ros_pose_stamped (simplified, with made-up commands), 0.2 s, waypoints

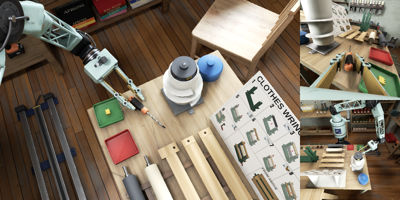R 654 405 39, 34 -85 -41, -93 -37 0, 42. Camera 599 -61 1034, 10 40 -91, 90 -42 -8
pose: {position: {x: 0.6540, y: 0.4053, z: 0.0394}, orientation: {x: 0.694, y: -0.472, z: 0.450, w: 0.305}}
gripper: {position: 0.0419}

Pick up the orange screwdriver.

pose: {position: {x: 0.6553, y: 0.4025, z: 0.0284}, orientation: {x: 0.694, y: -0.471, z: 0.451, w: 0.305}}
